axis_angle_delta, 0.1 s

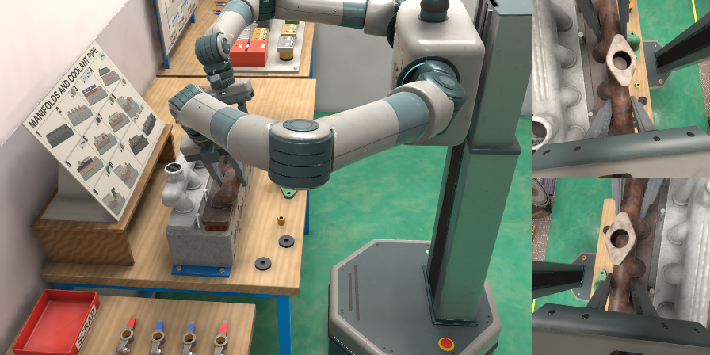R 519 113 166, -26 24 -94, 96 -2 -27, 42. L 520 269 167, -24 -24 -94, -97 0 24, 42. Base. Camera 303 1309 970, 10 -79 -60, -99 -10 -4

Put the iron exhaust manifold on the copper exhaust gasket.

right position: 0.0 1.4 -0.1; rotation: 0.92 -0.33 -0.18 3.3; gripper: 3.2
left position: -0.1 -1.4 -0.1; rotation: -1.00 0.01 0.04 3.0; gripper: 3.2
base: 0.0 0.0 0.0
